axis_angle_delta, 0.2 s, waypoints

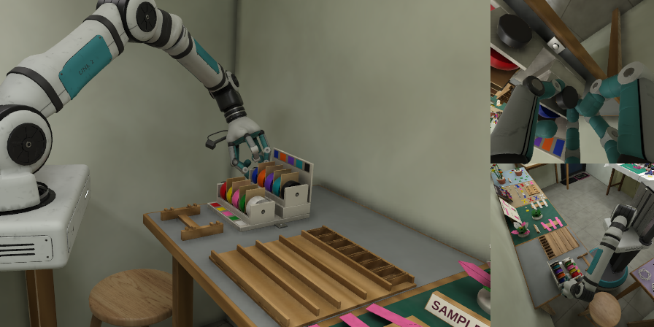R 580 401 69, 35 -41 -84, 92 34 22, 21, tips 0 -31 149, 26 -8 109, 6 10 146, -7 11 147, -26 -9 108. Base. Camera 300 -808 448, 19 94 -28, 98 -18 4

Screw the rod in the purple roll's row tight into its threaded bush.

position: -0.2 -0.2 0.5; rotation: 0.34 -0.94 0.00 23.4; gripper: 0.5; thumb: 0.0 2.2 -1.0; index: 0.0 0.0 0.0; middle: -0.7 -1.2 -0.7; ring: 0.6 -1.1 -0.7; little: 0.0 0.0 0.1
base: 0.0 0.0 0.0
